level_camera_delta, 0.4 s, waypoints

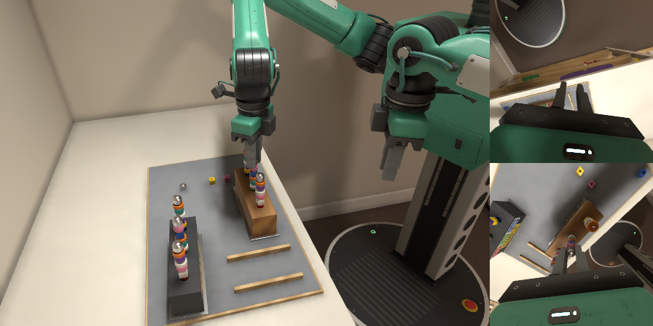R 7 424 620, 0 100 -1, 45 1 89, 17. L 238 346 469, -1 100 0, -22 0 -98, 20. Camera 587, -2 57 82, 100 3 0

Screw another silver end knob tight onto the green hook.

R500500500500570499484 L500500500500500500500
